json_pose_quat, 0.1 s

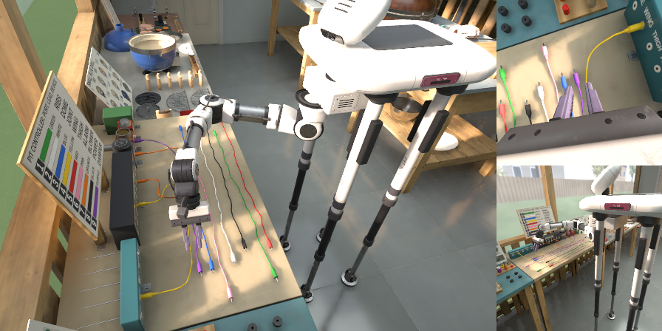R 725 307 84, 3 49 -87, 100 -6 0, 23. Base. Camera 766 849 882, -25 -70 -67, -96 29 5
{"arm": {"position": [0.725, 0.307, 0.084], "rotation": [0.177, -0.704, -0.662, -0.185], "gripper": 0.023}, "base": [0.000, 0.000, 0.000]}

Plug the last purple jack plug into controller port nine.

{"arm": {"position": [0.720, 0.336, 0.065], "rotation": [0.186, -0.679, -0.686, -0.184]}}
